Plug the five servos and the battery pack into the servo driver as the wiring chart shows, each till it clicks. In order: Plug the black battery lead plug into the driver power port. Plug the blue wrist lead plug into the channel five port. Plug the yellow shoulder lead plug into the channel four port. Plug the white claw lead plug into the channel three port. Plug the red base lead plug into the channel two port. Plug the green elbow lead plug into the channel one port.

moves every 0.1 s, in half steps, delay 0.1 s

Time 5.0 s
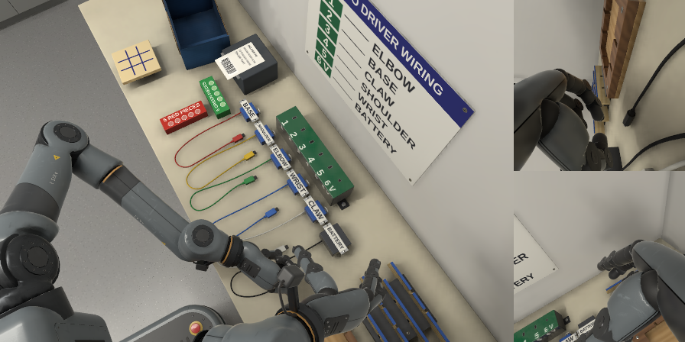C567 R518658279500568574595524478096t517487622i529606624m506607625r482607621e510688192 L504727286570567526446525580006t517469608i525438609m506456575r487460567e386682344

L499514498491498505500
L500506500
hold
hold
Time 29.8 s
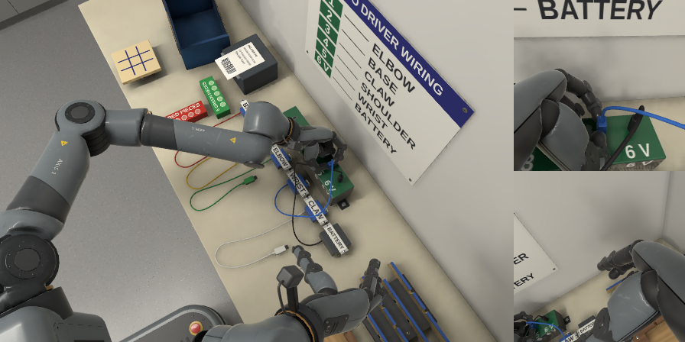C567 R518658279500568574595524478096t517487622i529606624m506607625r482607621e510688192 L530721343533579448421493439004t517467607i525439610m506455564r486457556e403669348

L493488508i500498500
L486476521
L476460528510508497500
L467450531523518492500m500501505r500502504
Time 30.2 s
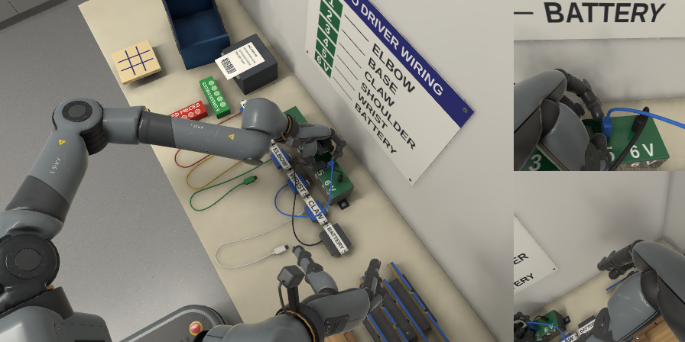C567 R518658279500568574595524478096t517487622i529606624m506607625r482607621e510688192 L528718346533579449421493439007t517469607i525437610m506455564r486456556e400665349

L460448528534526491500m500500506r500501505
L453452522540532490500m500500506r500501505
L448458518544534488500m500500506r500501505
L445466515544534488500t501501500m500501505r500501505
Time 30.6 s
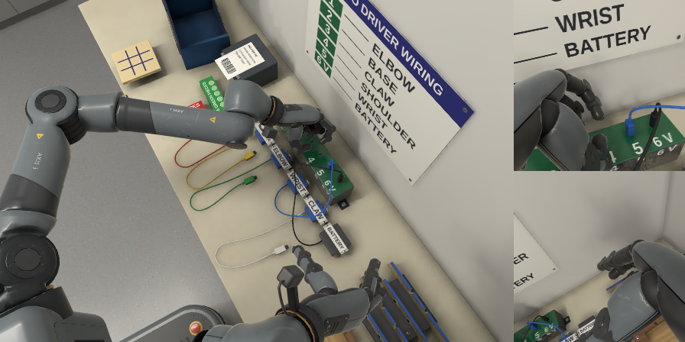C567 R518658279500568574595524478096t517487622i529606624m506607625r482607621e510688192 L519707353531589465411514457007t517470607i525437610m506456570r487458561e390656350

L441474513544534488500i500500499r500501504
L438480510544534488500m500500502
L434490507545534490500r500501501
L433498506543532491500
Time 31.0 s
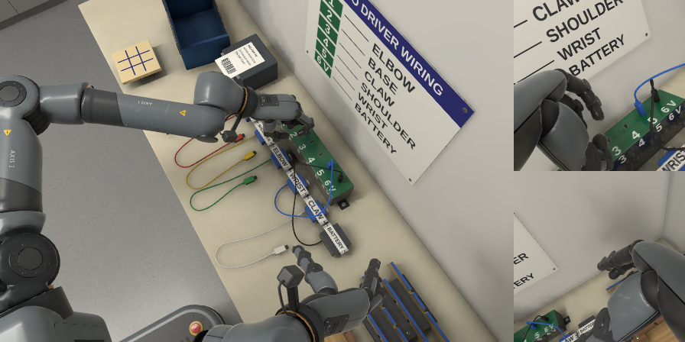C567 R518658279500568574595524478096t517487622i529606624m506607625r482607621e510688192 L506703357535593489407533488008t518470607i525437609m506456574r487459566e377645347

L445506502536528490500
L460510501528522492500
L467514501522518495500
L466516500522518495500
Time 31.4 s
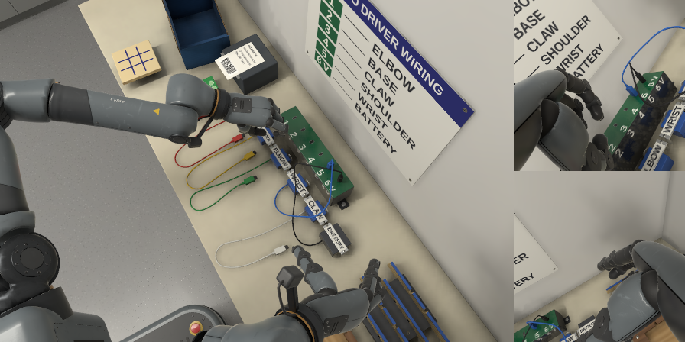C567 R518658279500568574595524478096t517487622i529606624m506607625r482607621e510688192 L494704359542591507410540516008t518471607i525437609m506456575r487460566e370637344

L468520499524520494500
L470526495525522496500
L471530492527524495500e485514497
L470540495532528492500e478530498
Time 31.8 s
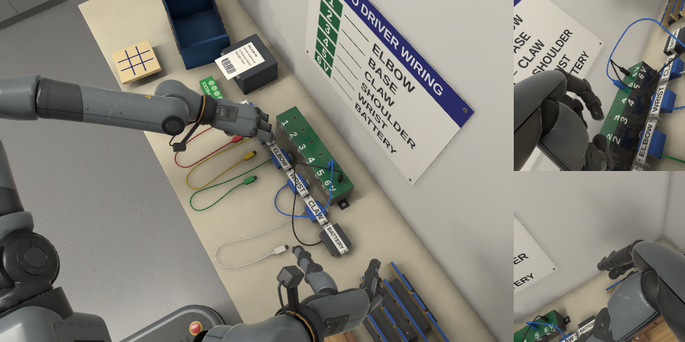C567 R518658279500568574595524478096t517487622i529606624m506607625r482607621e510688192 L488709359548586517415540535008t518471607i525437609m506456575r487460566e368636342

L464556496539534489500e470554498
L469564496543536487500e459582494
L474570498544534488500e453612488
L482564500534526491500e468608485
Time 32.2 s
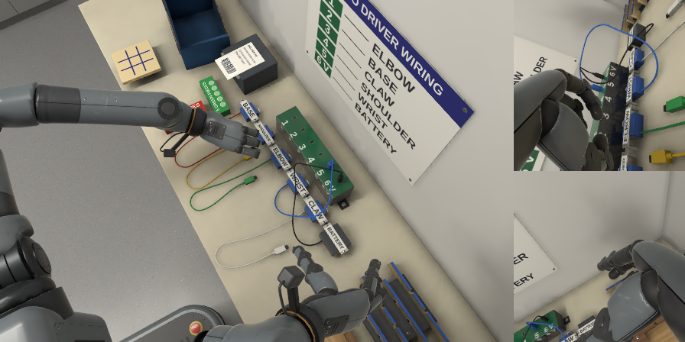C567 R518658279500568574595524478096t517487622i529606624m506607625r482607621e510688192 L481722359561573530431531565008t518471607i525437609m506456575r487460566e360653341

L489554501518514495500e482576487
L497536499508504498500e497538495
L499514498503500501500e499510498
hold
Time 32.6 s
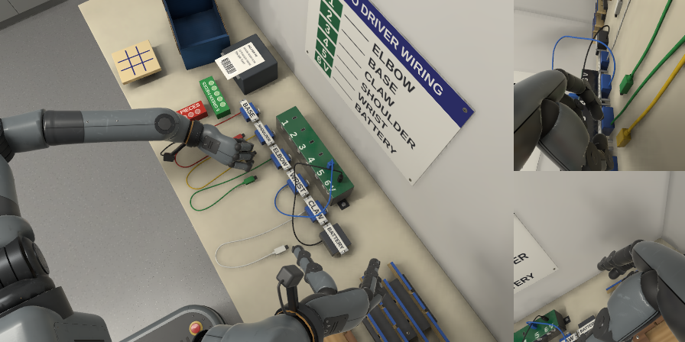C567 R518658279500568573595524478096t517487622i529606624m506607625r482607621e510688192 L480729360565569533435527572008t518471607i525437609m506456575r487460566e357664339

hold
L504516507
L507532514
L506540512500502500500
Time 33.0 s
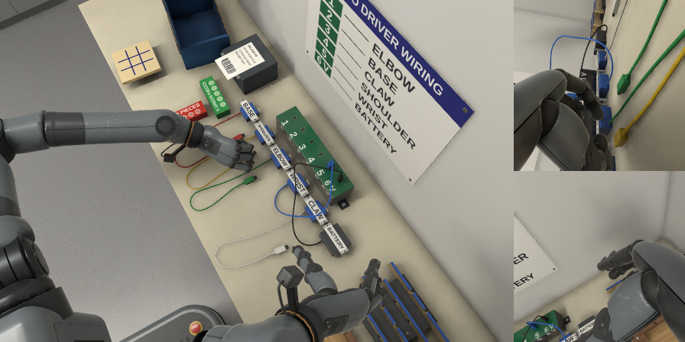C567 R518658279500568574595524478096t517487622i529606624m506607625r482607621e510688192 L481731360564569533435526571008t518471607i525437609m506456575r487460566e359668339

L505534509
L502520504
hold
Lt501501502
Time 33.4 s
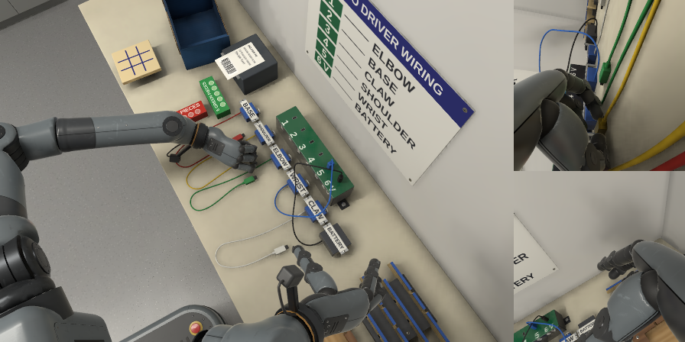C567 R518658279500568574595524478096t517487622i529606624m506607625r482607621e510688192 L482736362565569533436526572006t516469606i525437608m506456575r487460566e360672339

hold
Lt502499502i500502501
Lt502497501i500504500
Li499505500
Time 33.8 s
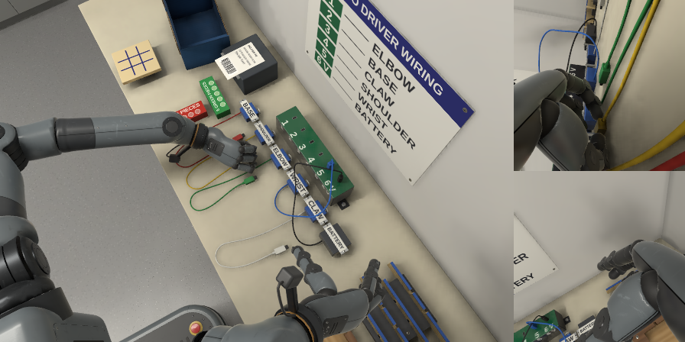C567 R518658279500568574595524478096t517487622i529606624m506607625r482607621e510688192 L482736362565569533436526572005t516468607i525438609m506456575r487460566e360672339

Lt501497500i499505500
Lt501500500i500502500
Lt501500499i500502499m500500499
Lt502497498i500504498m500500497r500500497
Lt502494497i500506497
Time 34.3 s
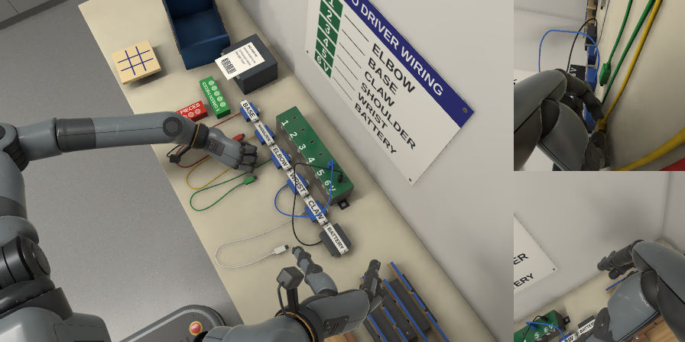C567 R518658279500568574595524478096t517487622i529606624m506607625r482607621e510688192 L482736362565569532436526572002t516467606i525440608m506456574r487460566e360672339

Lm500500497r500500497
Li499507498m500500497r500500497
Lm500500497r500500497
Lm500500497r500500497
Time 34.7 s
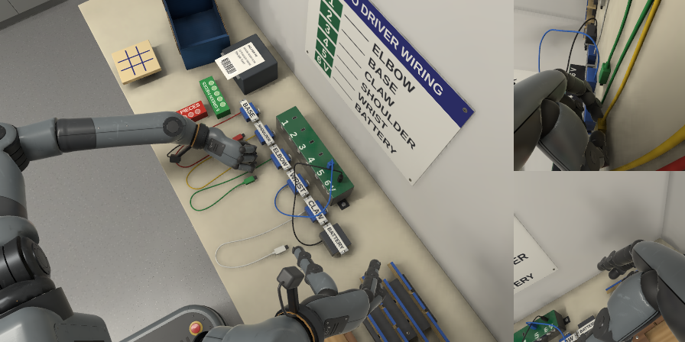C567 R518658279500568574595524478096t517487622i529606624m506607625r482607621e510688192 L482736362565569532436526572002t517466606i525441608m506456570r487460562e360672339

L498508501t501494498m500500497r500500497
L498504501498498501500t501491497i499509496m500500497
L499484503492494502500t503485493i499514492m500500497r500499498
L502460504484488504500t504482491i499517489
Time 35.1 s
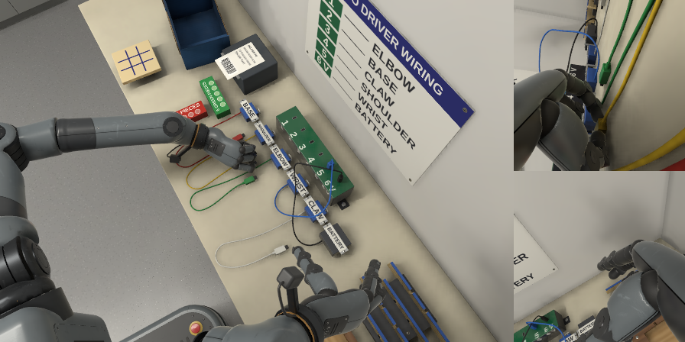C567 R518658279500568574595524478096t517487622i529606624m506607625r482607621e510688192 L482735362564570532434528570001t516466607i525441609m506456566r487460559e360671339

L507438501472478508500t504481490m500499498r500499499e509420518
L510430497458470511500t504483492i499517490m500499498r500499499
L517428498454466511500t504481490i499518488r500499499
L521432498454468511500r500499499
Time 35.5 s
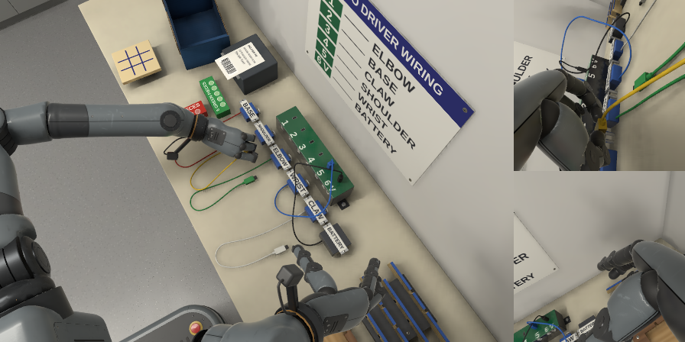C567 R518658279500568574595524478096t517487622i529606624m506607625r482607621e510688192 L483722361553582522420539546001t516466607i525441609m506455564r487458557e363652342

L524436499454468511500r500499499
L525444500456468511500
L530448500458468511500
L533454499460468510500t504483491i499517489
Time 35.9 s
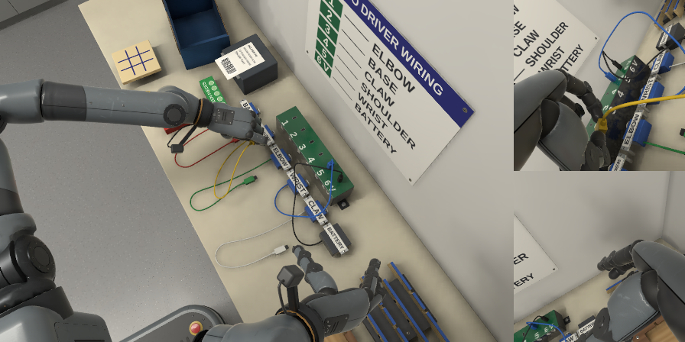C567 R518658279500568574595524478096t517487622i529606624m506607625r482607621e510688192 L488711360543590505411541518001t516466607i525441609m506455563r486457556e369639343

L538460496459470508500t503485492i499515490
L546466494457468509500t504483491i499517489
L553474493455466510500t504481490i499518488
L561480491453466509500
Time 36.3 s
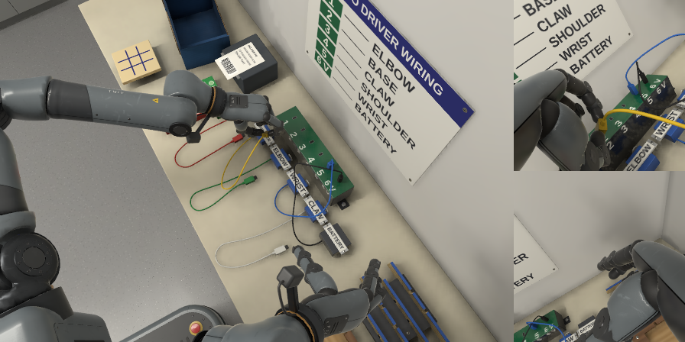C567 R518658279500568574595524478096t517487622i529606624m506607625r482607621e510688192 L498703357536592482407533482001t516466607i525441609m506455563r486457556e374642346

L563490492453464509500
L564500494453464509500
L563510494452464512500
L560520494452466512500
